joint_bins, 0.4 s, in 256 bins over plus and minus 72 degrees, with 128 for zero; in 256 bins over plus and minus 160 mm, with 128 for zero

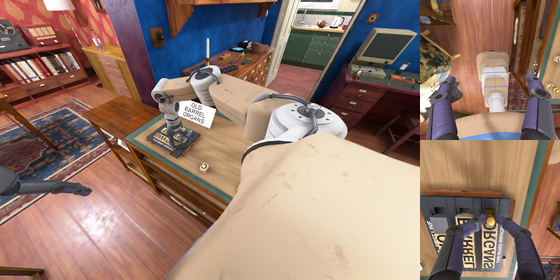R joints 87 34 -110 49 -70 11 19, 479 -420 62, 0 -1 -100, 2 100 -1, 10, tips 0 -13 146, 0 13 147. L joints 132 -5 -102 84 -78 42 -91, 346 30 339, 0 0 -100, 0 -100 0, 126, tips 0 75 146, 0 -74 147. Torso joints 541. Base. Head -58 45. Camera 63 -71 613, 37 -60 -71, -85 -53 0

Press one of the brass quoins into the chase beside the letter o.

130 129 129 130 126 127 129 0 128 128 128 128 127 127 128 128 128 128 128 128 128 255 128 128 128 128 128 128 128 128 128 128 128 128
